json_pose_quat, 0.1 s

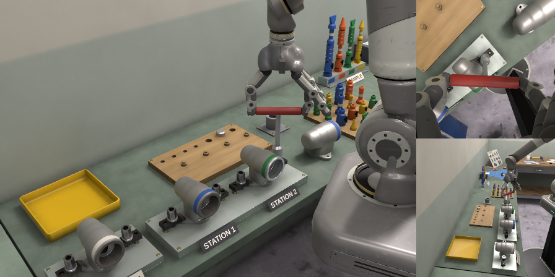R 363 -257 1040, 0 0 -100, -93 -37 0, 113, tips 0 -71 176, 30 116 164, 0 65 179, -30 116 164. Camera 28 748 1567, 42 -76 -50, -89 -46 -5
{"arm": {"position": [0.363, -0.257, 1.040], "rotation": [0.000, 0.827, -0.563, 0.000], "gripper": 0.113, "thumb": [0.000, -0.071, 0.176], "index": [0.030, 0.116, 0.164], "middle": [0.000, 0.065, 0.179], "ring": [-0.030, 0.116, 0.164]}}

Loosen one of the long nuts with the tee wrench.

{"arm": {"rotation": [0.000, 0.866, -0.500, 0.000], "gripper": 0.099, "thumb": [0.000, -0.041, 0.176], "index": [0.030, 0.108, 0.169], "middle": [0.000, 0.021, 0.174], "ring": [-0.030, 0.108, 0.169]}}
